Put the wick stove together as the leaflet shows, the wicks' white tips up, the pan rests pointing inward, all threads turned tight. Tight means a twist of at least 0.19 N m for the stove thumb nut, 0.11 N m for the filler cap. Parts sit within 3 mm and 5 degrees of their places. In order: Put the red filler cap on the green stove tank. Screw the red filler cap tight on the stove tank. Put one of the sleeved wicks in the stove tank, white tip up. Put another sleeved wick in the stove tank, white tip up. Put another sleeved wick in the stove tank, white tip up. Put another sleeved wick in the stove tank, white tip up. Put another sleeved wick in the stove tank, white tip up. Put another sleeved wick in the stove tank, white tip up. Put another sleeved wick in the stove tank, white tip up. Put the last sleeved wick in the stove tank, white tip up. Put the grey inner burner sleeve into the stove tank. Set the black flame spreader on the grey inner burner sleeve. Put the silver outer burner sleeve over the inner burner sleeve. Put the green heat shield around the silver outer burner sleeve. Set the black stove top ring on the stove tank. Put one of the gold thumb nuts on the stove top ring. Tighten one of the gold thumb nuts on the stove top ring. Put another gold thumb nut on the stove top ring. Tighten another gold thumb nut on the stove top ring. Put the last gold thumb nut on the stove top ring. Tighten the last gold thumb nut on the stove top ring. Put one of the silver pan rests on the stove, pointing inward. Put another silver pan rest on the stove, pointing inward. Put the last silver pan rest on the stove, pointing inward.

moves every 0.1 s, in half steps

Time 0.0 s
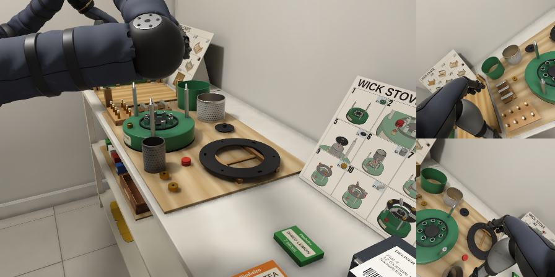C526 R474544460500600500584500554096t515488623i521606624m504606625r487607622l472604602e483524376 L419554536500600500416500446096t515512623i521394624m504394625r487393622l472396602e333548541

hold
B505500500
B518500500
B532500500
B538500500
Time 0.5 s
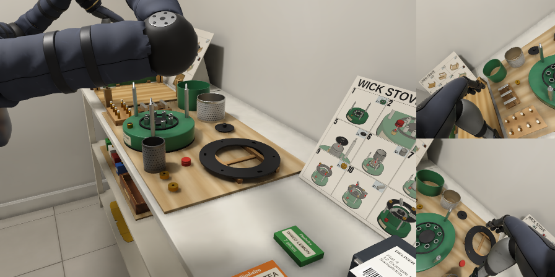C526 R481543464500600500584499554096t515488623i521606624m504606625r487607622l472604602e489523380 L427554540500600500416500446096t515512623i521394624m504394625r487393622l472396602e339548545

B532500500
B518500500
hold
hold
hold
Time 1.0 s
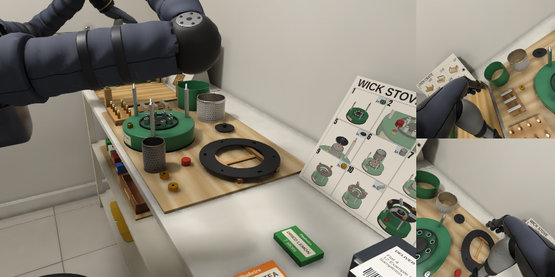C526 R486543468500600500584500554096t515488623i521606624m504606625r487607622l472604602e497523385 L432553544500600500416500446096t515512623i521394624m504394625r487393622l472396602e346548550

hold
hold
hold
hold
hold
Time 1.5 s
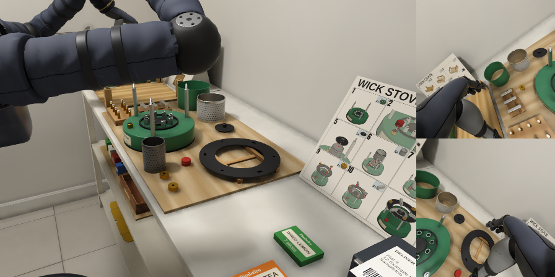C526 R487544468500600500584500554096t515488623i521606624m504606625r487607622l472604602e497524385 L433554544500600500416500446096t515512623i521394624m504394625r487393622l472396602e346548550

hold
hold
hold
R494504501500498503500
R487508500504496508500
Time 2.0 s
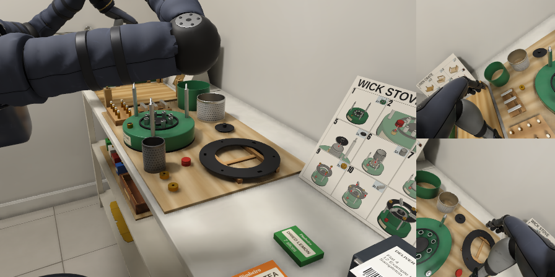C526 R486544469498600500584501555096t515488623i521606624m504606625r487607622l472604602e497524385 L433554544500600500416500446096t515512623i521394624m504394625r487393622l472396602e346548550

R483512502504494514500e503506487
R479516504506492518500e502506484
R471520505508490522500e502510484
R461520505511488529500e503516480
R453518504513488535500e504518472
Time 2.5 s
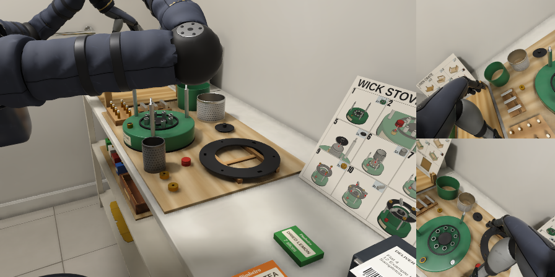C526 R477549470477597507577514563096t515488623i521606624m504606625r487607622l472604602e498527381 L433554544500600500416500446096t515512623i521394624m504394625r487393622l472396602e346548550

R448516502516488541500e502522471
R442512500517488546500e503524464
R434502499520490552500e501526463
R431490497521492557500e502530458
R431478494522496563500e499530456
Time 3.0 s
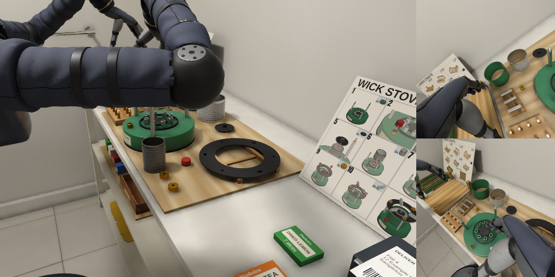C526 R458549470434573518558535574096t515488623i521606624m504606625r487607622l472604602e498533371 L433554544500600500416500446096t515512623i521394624m504394625r487393622l472396602e346548550

R435464492525500568500e495526451
R445450490526504574500e493528444
R457434489525508578500e491528450
R475422490523514584500e490530449
R496412492520520587500e488524447
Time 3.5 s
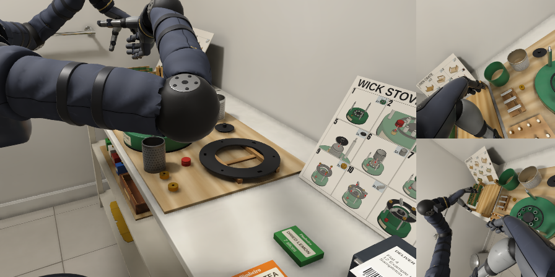C526 R445529468406505535532551580096t515488623i521606624m504606625r487607622l472604602e496541358 L433554544500600500416500446096t515512623i521394624m504394625r487393622l472396602e346548550

R518406494517524592500e486520456
R539406495513528597500e487518459
R561414500508530603500e488514470
R579428503501528605500e491512475
R591444508497526607500e494508488
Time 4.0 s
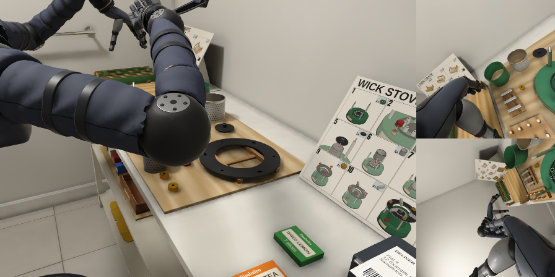C526 R462504469452430554499562579096t515488623i521606624m504606625r487607622l472604602e493544348 L433554544500600500416500446096t515512623i521394624m504394625r487393622l472396602e346548550

R595464511493524609500
R596488514489522611500
R593508514486520611500e503504510
R589528514486518611500e504504514
R581550513485518613500e505502519
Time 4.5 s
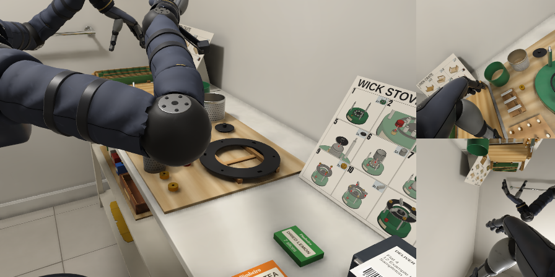C526 R491505473543436564454545576096t515488623i521606624m504606625r487607622l472604602e494545349 L433554544500600500416500446096t515512623i521394624m504394625r487393622l472396602e346548550

R573564507484520612500e505500519
R563572501484520612500
R549580493485522610500
R535582484484526607500
R520582478484530604500
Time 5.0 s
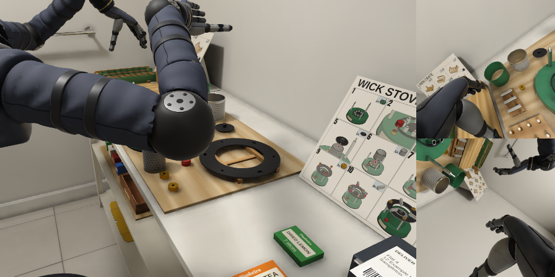C526 R507530471583520552447501585096t515488623i521606624m504606625r487607622l472604602e495545353 L433554544500600500416500446096t515512623i521394624m504394625r487393622l472396602e346548550

R505574474485530600500
R492566471486530593500
R482556468485530584500e503506512
R474544465484530579500e502508517
R470536467483528570500e502506517
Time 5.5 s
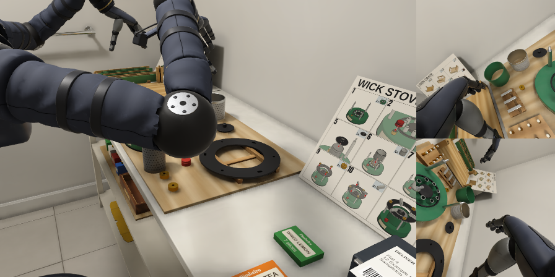C526 R502548462549584524482483597096t515488623i521606624m504606625r487607622l472604602e495546357 L433554544500600500416500446096t515512623i521394624m504394625r487393622l472396602e346548550

R468528470485526562500e502504514
R469520471484522553500e502502507
R471512472484518546500e502498507
R473508476486516537500e501502511
R478504480488512529500
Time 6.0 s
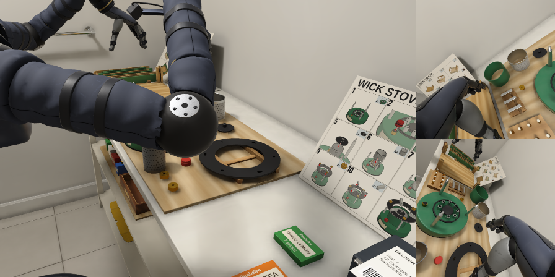C526 R492553453510599505506495600096t515488623i521606624m504606625r487607622l472604602e496547359 L433554544500600500416500446096t515512623i521394624m504394625r487393622l472396602e346548550

R482502484490508523500
R489500489493506515500
R494500495497504508500
R497500498498502503500
hold
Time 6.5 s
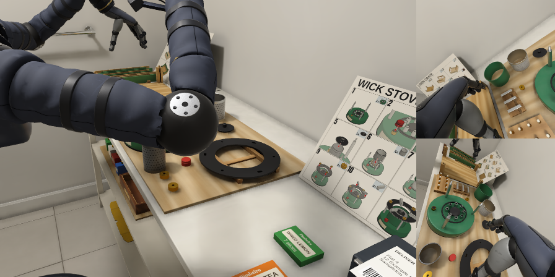C526 R490554451500600500510500599096t515488623i521606624m504606625r487607622l472604602e496547360 L433554544500600500416500446096t515512623i521394624m504394625r487393622l472396602e346548550

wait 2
Rr500499500
Ri501500500m501500500r500482501l500495503
Ri502500500r501452490l503467506
Ri502500500m502500500r502439461l507440489
Rr502459450l507444459
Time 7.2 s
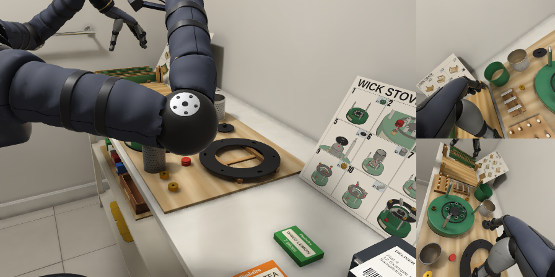C526 R490554451500600500510500599096t515488623i523605624m506606625r489546596l477552600e496547360 L433554544500600500416500446096t515512623i521394624m504394625r487393622l472396602e346548550

Rr501485463l502473455
Rr501498482l501496474
hold
R500502500t500503501i500494501m500497500r500500496l501501496
R500520500t500511501i500485501m500488500
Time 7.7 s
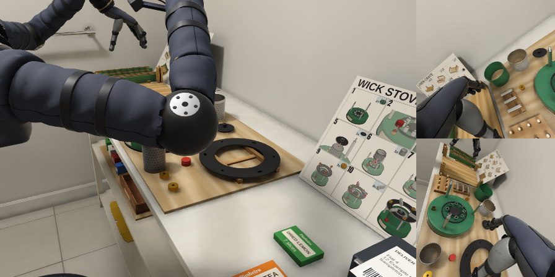C526 R490554451500600500510500599096t515490624i523601625m506604625r490540567l479539561e496547360 L433554544500600500416500446096t515512623i521394624m504394625r487393622l472396602e346548550

R500544500t500511501i501486501m500488500r500500499
R500570500t500512500i501489500m500488500
R500592500t500511500i500489500m500488500
R501600498t500512500i500489500m500488500
R500602500t500513500i500495500m500488500
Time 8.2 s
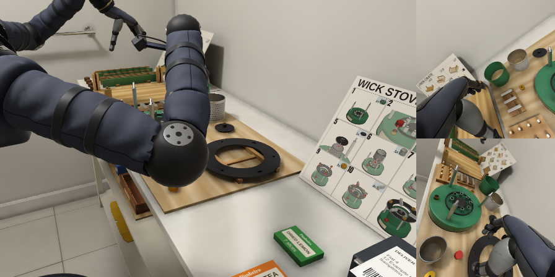C526 R490577451500600499510501599057t515510624i524580626m506583625r490540566l479539560e493557354 L433554544500600500416500446096t515512623i521394624m504394625r487393622l472396602e346548550

R500602500t500504500i500495500m500495500
R500602500t500503500m500496500
R500600500503500500500t500499500i500499500m500499500
R500596500t500509499i500496499m500495499r500500499l500500499
R500576500t500502500i500499500m500499500r500501500
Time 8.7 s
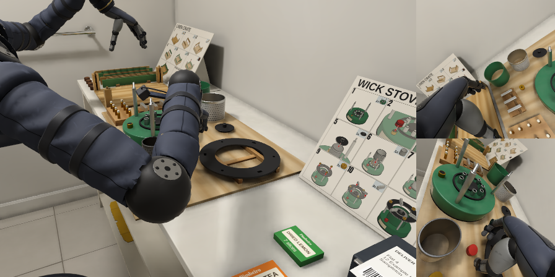C526 R490604451500600500510500599043t515518624i524576625m506576625r490540566l479539560e487568349 L433554544500600500416500446096t515512623i521394624m504394625r487393622l472396602e346548550

R498554499t500507499i500496499m500496499r500500499
R500528500t500498500i500502500m500501500r500500501
R500508500i500502500
hold
hold
R498512499t500503500i500497500m500497500
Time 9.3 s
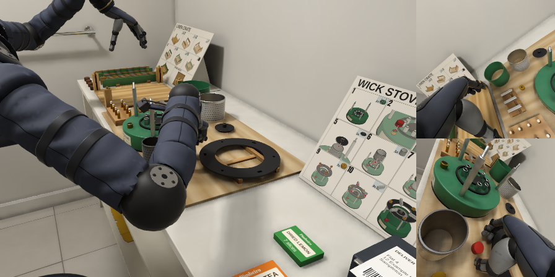C526 R490609451500600501510499599045t515517624i524577625m506577625r490540566l479539559e485571348 L433554544500600500416500446096t515512623i521394624m504394625r487393622l472396602e346548550

R498524499t500505500i500495500m500496500
R499522502m500496500
R499514502497500500500t500504500i500496500m500496500
R500508500t500503500i500496500m500496500
R500502500500500500500t500503500i500496500m500496500
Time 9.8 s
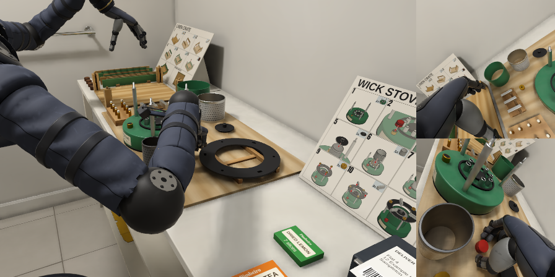C526 R490613451500600499510501599034t515522624i524571625m506571625r490540566l479539559e484573348 L433554544500600500416500446096t515512623i521394624m504394625r487393622l472396602e346548550

Rt500503500i500496500m500496500
Rt500503500i500496500m500496500
Rt500504500i500496500m500496500
Ri500496500m500496500
Rt499504500i500495500m500496500
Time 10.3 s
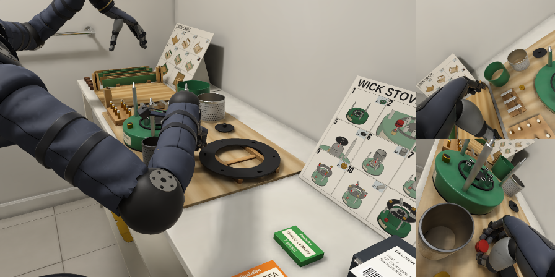C526 R490614451500600500510500599023t515527624i524565625m506564625r490540566l479539559e484573348 L433554544500600500416500446096t515512623i521394624m504394625r487393622l472396602e346548550

Rt500499500i500501500m500496500
Rt500502500i500499500m501500500
Rt501509498i499496499m500498499r500500498l500500499
Rt501512497i499494498m500497498r500500497l500500497
Rt501509498i499495499r500500497l501500497
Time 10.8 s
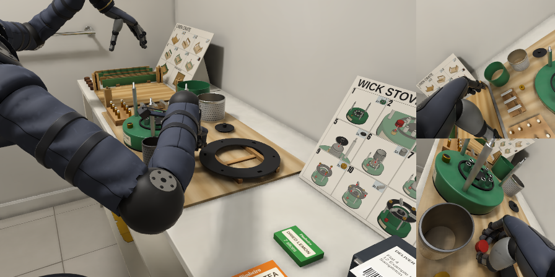C526 R490614451500600500510500599021t515527624i524564626m506563625r490540565l479539559e484573348 L433554544500600500416500446096t515512623i521394624m504394625r487393622l472396602e346548550

Rt501509498r500500497
R500496500t501510498i499494499m500496499r500500497l501501498
R498476503i499494498r500500497l500500498
R494452511500496500500r500500497l500500498
R486432527500488500500r500500497l500500498
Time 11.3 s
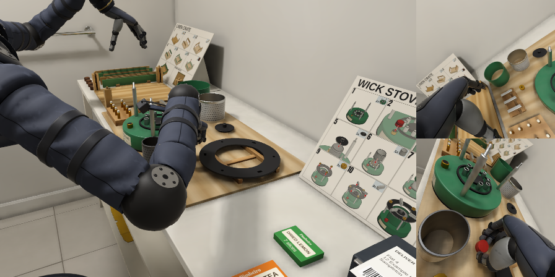C526 R489608452500600500509500600020t515528624i524563625m506562625r490540560l479540554e485571349 L433554544500600500416500446096t515512623i521394624m504394625r487393622l472396602e346548550

R479420542500480500500t501511497l500501498
R472416555500474500500r500501498l500501498
R465420561497470500500m500496498
R455426561497466500500t501511497i499494498m500495498r500501499l500501499
R446432559500464500500t501512497r499501499
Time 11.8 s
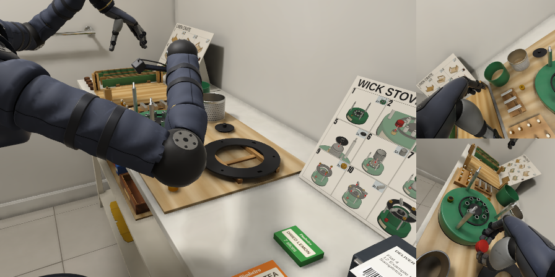C526 R480587467500600499483501599020t515528624i524563625m507562625r490541557l478541552e492565369 L433554544500600500416500446096t515512623i521394624m504394625r487393622l472396602e346548550

R438440556500462500500i499493498
R430448554498460499500r500501499
R419460548498456499500m499495498r500501499
R409478541500456500500t502513496r500502499
R410508531499458502500e484500566
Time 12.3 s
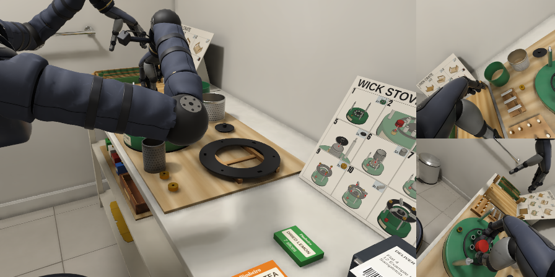C526 R459575480502600498447502584020t515528624i524563625m506562625r490543556l478542551e492559393 L433554544500600500416500446096t515512623i521394624m504394625r487393622l472396602e346548550

R416538520500462500500e481516546
R436566511500474500500
R458582505500484500500
R479574501500492500500
R493554499502496501500
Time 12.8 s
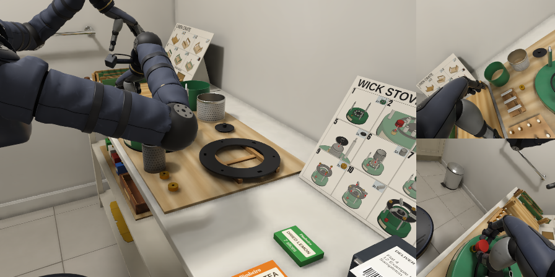C526 R444591484503600498429504570020t516528624i524564625m506562625r490543556l478542551e487567399 L433554544500600500416500446096t515512623i521394624m504394625r487393622l472396602e346548550

R498528499
hold
hold
hold
R502506501499500502500
R503510502498500503500
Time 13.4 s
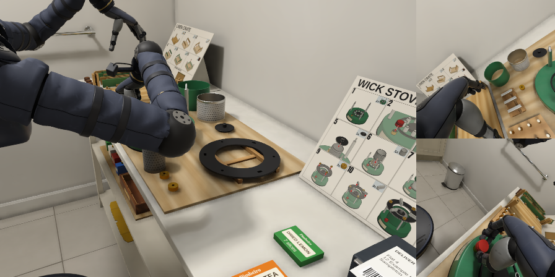C526 R444595484502600498428503570020t516528624i524564625m506562625r490543556l478542551e486570398 L433554544500600500416500446096t515512623i521394624m504394625r487393622l472396602e346548550

R502512501
R502512501
R500512500
R500510500
R501506498
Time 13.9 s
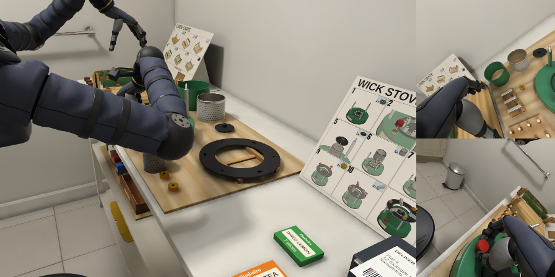C526 R444598484501600497428502570020t516528624i524564625m506562625r490543556l478542551e486571398 L433554544500600500416500446096t515512623i521394624m504394625r487393622l472396602e346548550

hold
Rt500512497i499492498
hold
R500502500499508502500
R500502500498546499500
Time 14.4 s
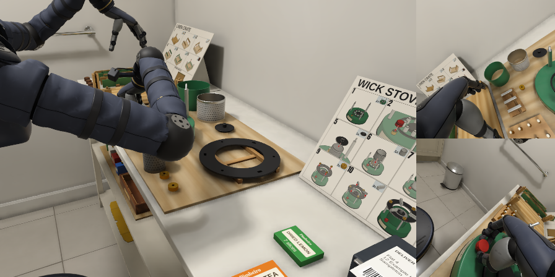C526 R444599484500600496433503575019t515529624i524563625m506562625r490543556l478542551e486571398 L433554544500600500416500446096t515512623i521394624m504394625r487393622l472396602e346548550

R501502498498586499500
R501502498500604500500
R501502498500608500500
R500502500501610498500
R500502500501610498500t503512497
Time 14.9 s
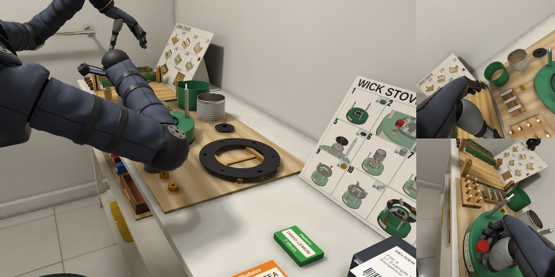C526 R444599484497600498524503597019t514528624i525563625m506562625r490543556l478542551e483576396 L433554544500600500416500446096t515512623i521394624m504394625r487393622l472396602e346548550

R500502500500610500500e461518566
R499502502500608500500e477478578
R499502502498596499500e489452578
R499502502498582499500e500426574
R498502503498578499500t504514496i498494498e512382575
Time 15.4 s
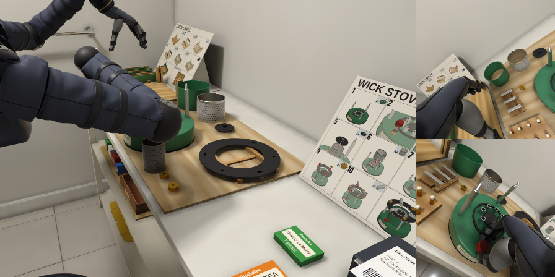C526 R444599484496600501591503542019t513528624i524562625m506562624r490543556l478542551e478569415 L433554544500600500416500446096t515512623i521394624m504394625r487393622l472396602e346548550

R499502502498584499500e500358581
R500500500498592499500e482368575
R500500503498600499500e465396567
R500500503500604500500e460426555
R500500503500572500500t505513497e470462532
